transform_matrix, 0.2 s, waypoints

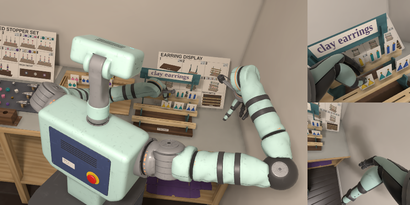R 358 -352 422, -23 14 -96, 84 -48 -27, 81, tips 13 -10 103, 18 89 104, 3 90 105. L 584 0 176, 28 -33 -90, -86 -50 -8, 15, tips 12 -26 104, 18 -53 105, 4 -53 105. Base. Camera -461 -389 1089, 69 30 -65, 49 -87 11
right matrix: 0.496 0.838 -0.229 0.358 0.868 -0.477 0.135 -0.352 0.004 -0.265 -0.964 0.422; gripper: 0.081; thumb: 0.013 -0.010 0.103; index: 0.018 0.089 0.104; middle: 0.003 0.090 0.105
left matrix: 0.418 -0.864 0.279 0.584 -0.802 -0.496 -0.333 0.000 0.426 -0.084 -0.901 0.176; gripper: 0.015; thumb: 0.012 -0.026 0.104; index: 0.018 -0.053 0.105; middle: 0.004 -0.053 0.105
base: 0.000 0.000 0.000

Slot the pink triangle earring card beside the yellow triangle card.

right matrix: 0.496 0.838 -0.228 0.358 0.868 -0.478 0.133 -0.351 0.003 -0.264 -0.964 0.422
left matrix: 0.397 -0.878 0.267 0.558 -0.811 -0.472 -0.345 0.019 0.429 -0.080 -0.900 0.186; thumb: 0.013 -0.025 0.104; index: 0.017 -0.053 0.105
